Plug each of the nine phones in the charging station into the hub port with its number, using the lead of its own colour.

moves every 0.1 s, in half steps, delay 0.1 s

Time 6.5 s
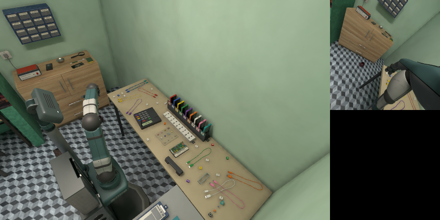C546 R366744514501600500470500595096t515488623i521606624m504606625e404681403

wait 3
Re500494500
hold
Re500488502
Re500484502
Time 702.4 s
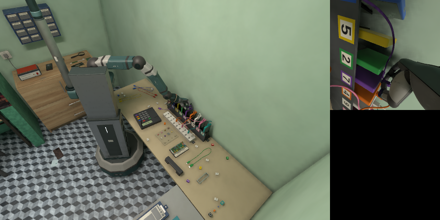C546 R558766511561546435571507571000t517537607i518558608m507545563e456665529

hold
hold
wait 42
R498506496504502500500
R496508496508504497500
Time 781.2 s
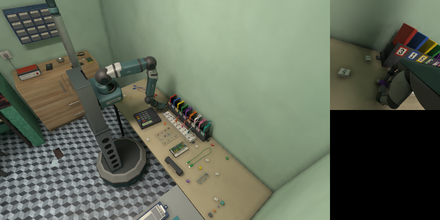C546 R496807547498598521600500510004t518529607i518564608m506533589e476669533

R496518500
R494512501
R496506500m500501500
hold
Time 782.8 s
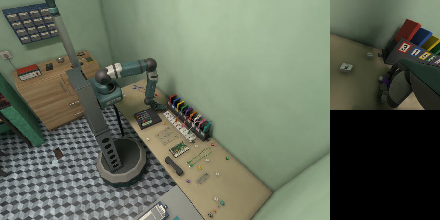C546 R495810547498598521600500510005t517534606i518565607m506543574e476672533

Rt502514493i503484492
Rm500500497
Rt502514493m501500497
Ri503487494m501500497
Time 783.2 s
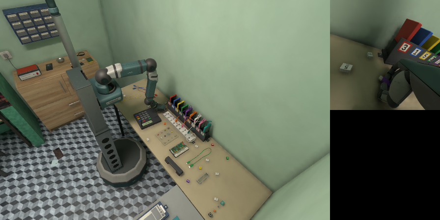C546 R495811547498598521600500510001t518536604i518561606m506543571e476672533

R500504500502502500500m500500497
R500504502510512501500m500500497
R499504506520522500500
R499502506526528499500t502514493i498486493m500500497
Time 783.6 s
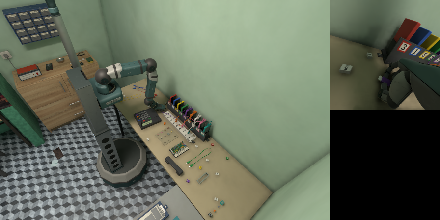C546 R495811548499597524600500506001t517536604i523561606m506543567e476673533

R497502506530530499500
R497502508532530497500
R497504508534528496500t503514492m500501498
R497504508534526494500
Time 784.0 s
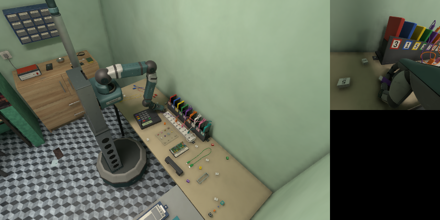C546 R494810550507590544599500485001t517536605i518561606m506543565e476678534

R499504508533522490500
R499498506527516491500
R498490504520512496500
R500484504
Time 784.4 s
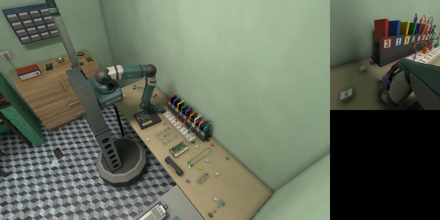C546 R494810552520577561595500469001t518536605i518561606m506544563e475686534

R500480502504502498500t502511494i502490496m500501499
R500486500t502506497i501494498
R500494500t501505498i500495499
hold
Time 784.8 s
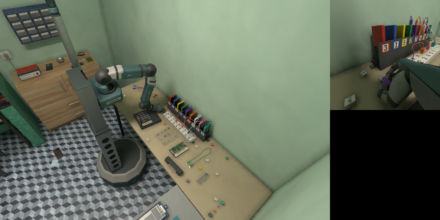C546 R495806553522573564594500467002t518536605i519561607m506545562e475684535

hold
Rt500507497i501493497
R500502500t501509496i502491496m500500501
R500514500t501510495i502490495
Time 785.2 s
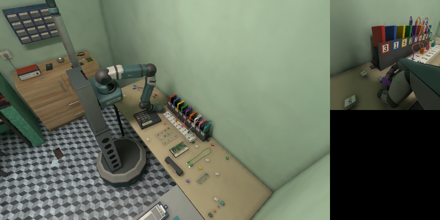C546 R495806553522573564594500467003t518535605i518561608m506545562e475684535

R500524500t502511495
R500518500i502489495
hold
hold
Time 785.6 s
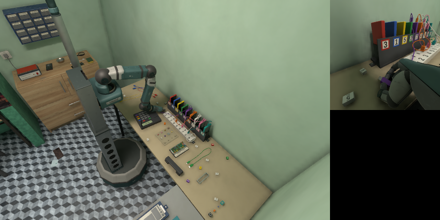C546 R495809553522573564594500467003t518536606i518561608m506545563e475687535

hold
hold
R500502500t501507497i501493497
R500504500t500501500i500499500
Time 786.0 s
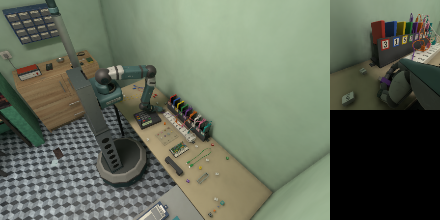C546 R495809553522573564594500467003t519535606i519561608m506545563e475687535

R498504500t500498500i500502500
R498504500t500498500
hold
hold
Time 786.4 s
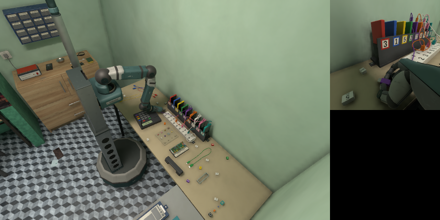C546 R495810553523573564594500467005t519534606i519563608m506545563e475688535

Rt499502500i499498500m500498511
Rt500507497i500493497m500498509
Rt501514494i502488494m500500504
Rt502519489i503483490m500500497
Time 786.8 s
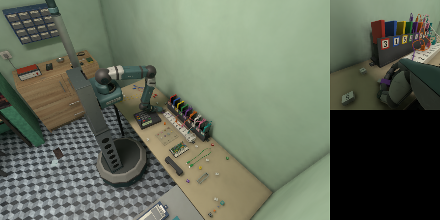C546 R495810553523573564594500467003t518534606i518562607m506543571e475688535

Rt502521487i503480488
Rt502523485i503478485m500500497
Ri503478485m500500497
R500494500m500500497
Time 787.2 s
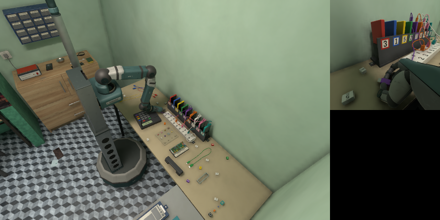C546 R494810553523573564594500467002t518535606i519562608m506543568e475688535

R500486500m500500497
R502482502t503521486i504479486m500501498
R500482502t502518489i503482489m500501498
R500490500t502514492i503486492m500501497
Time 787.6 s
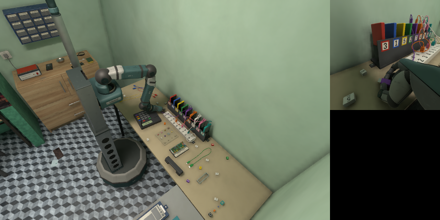C546 R495808553522573564594500467002t518536606i518562608m506544564e475686535

R500496500t501510494i502489494
Rm500501499
hold
hold
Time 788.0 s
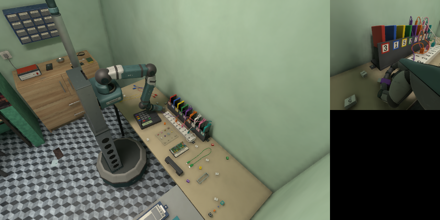C546 R495806553522573564594500467003t518535606i519562608m506545561e475684535

hold
hold
R500476500
R500448498496498500500
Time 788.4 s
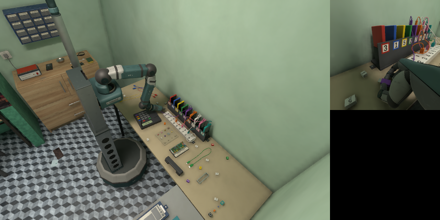C546 R495806553522573564594500467003t518535606i518562608m506545562e475684535

R499426494488494503500
R499408490478488504500
R497392486470482505500t501512494i502488494m500500501
R496384480466478506500t502515492i503486492
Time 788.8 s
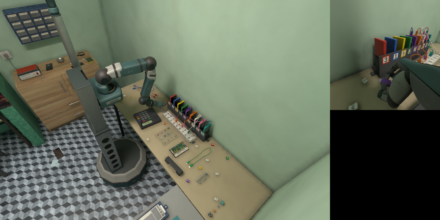C546 R494791551518579558596499471003t518535606i518562608m506545562e475666534

R497380470464478506500t502517490i503484490
R500382460464478506500t503519488i504482488
R504390445464478502500t503521486i502479486
R509400433466480500500t503523485i500478485
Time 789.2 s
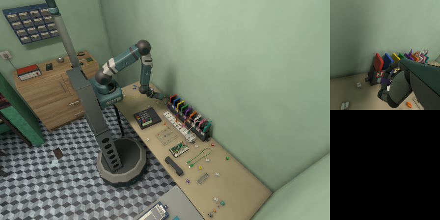C546 R493766544507592538599498487003t518536606i522562608m506545563e465631526

R512406422466482498500
R515412416466482498500
R515414412466482498500t504523484
R517414410466484500500
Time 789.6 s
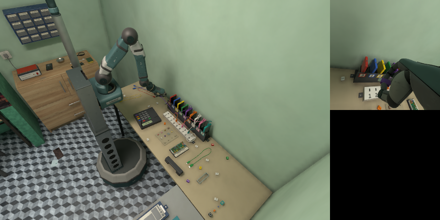C546 R495745527504599514600495503003t518536606i519562608m506545563e447609512

R516418406468484499500
R518426400468486499500
R523442391470490499500
R528458382472496499500
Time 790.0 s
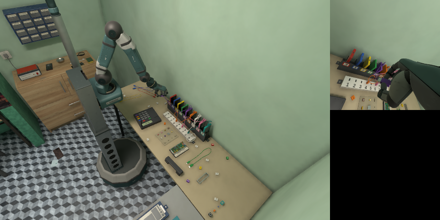C546 R498728507505599490599497516003t518536606i519562608m506545563e428598503

R529476378474500497500
R531488374475502495500
R533498374475502495500
R537510377475500495500
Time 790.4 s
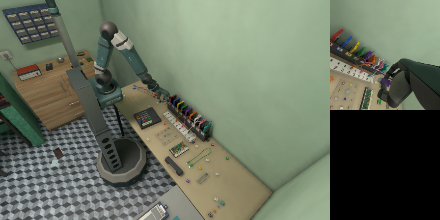C546 R504721481507596471598498518003t518536606i519562608m506545563e425597497

R549532394475496495500
R562558417476490497500
R570582454479486496500
R573596488483484494500
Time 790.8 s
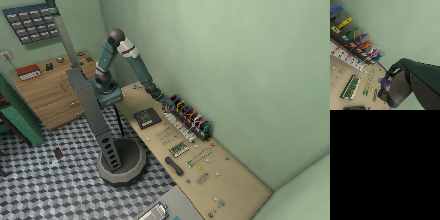C546 R514727459510589455598500522003t518536606i519562608m506545563e438604488

R572602513485482494500
R571604525487482495500
R568606533489482495500
R562606540489482493500
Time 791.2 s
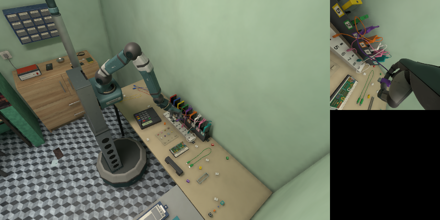C546 R529748459519583448594500534003t518536606i519562608m506545563e459622484

R557606546489480493500
R552606551489480493500
R544600552489482491500
R535590549489484489500
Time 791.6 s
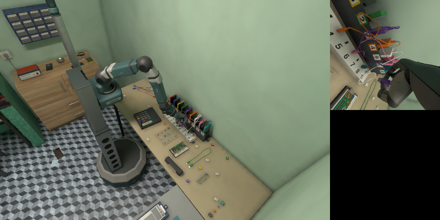C546 R542770467529578444588501547003t518536606i519562608m506545563e473644486

R524576540489486487500
R515562531488488485500
R511552525488488485500
R506546521488490485500t503522484i504479486
